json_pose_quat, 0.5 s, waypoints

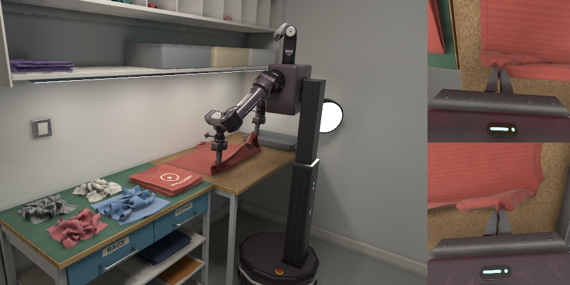R 322 -238 975, 16 -2 -99, -4 -100 1, 3. L 343 234 891, 0 0 -100, -4 -100 0, 5. Base. Camera -549 1777 1517, 50 -82 -28, -85 -52 3
{"right": {"position": [0.322, -0.238, 0.975], "rotation": [0.006, 0.996, -0.018, 0.082], "gripper": 0.003}, "left": {"position": [0.343, 0.234, 0.891], "rotation": [0.001, 1.000, -0.018, -0.002], "gripper": 0.005}, "base": [0.000, 0.000, 0.000]}

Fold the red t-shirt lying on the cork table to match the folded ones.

{"right": {"position": [0.351, -0.239, 0.974], "rotation": [0.003, 0.997, -0.018, 0.077], "gripper": 0.001}, "left": {"position": [0.357, 0.233, 0.891], "rotation": [0.002, 1.000, -0.018, -0.020], "gripper": 0.007}}
